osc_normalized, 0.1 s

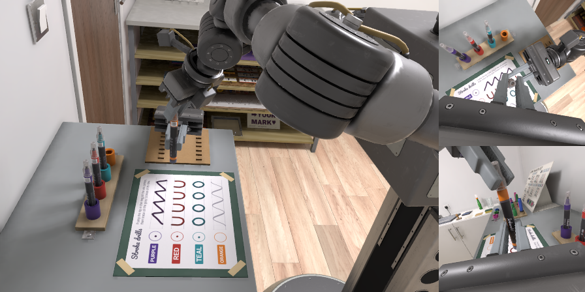R 551 -39 1023, 16 99 -1, 99 -16 0, 14. L 552 -34 1104, 33 -37 -87, -75 -66 0, 15. Base. Camera 573 623 1481, -15 -81 -57, -99 12 9

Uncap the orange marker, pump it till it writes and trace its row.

[0.000, 0.000, 0.000, 0.000, 0.000, 0.000, 1.00, 0.000, 0.000, 0.025, 0.000, 0.000, 0.000, 0.99, 0.000, 0.000, 0.000]
